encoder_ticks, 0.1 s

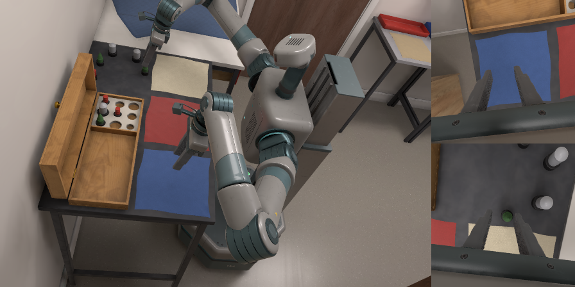R joints 112 55 -92 120 -84 92 -116, 555 -284 88, 25 0 -97, 0 -100 0, 44. L joints 134 59 -91 133 -62 97 -105, 408 276 179, 24 0 -97, 0 -100 0, 44. Torso joints 464. Base. Camera 510 915 1054, -19 -62 -76, -97 2 23
3328,2677,1003,3408,1093,3090,728,44,3572,2722,1008,3565,1340,3151,858,44,464,0,0,2048

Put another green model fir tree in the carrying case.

3324,2696,1003,3413,1088,3092,715,44,3572,2722,1008,3565,1340,3151,858,44,464,0,0,2048
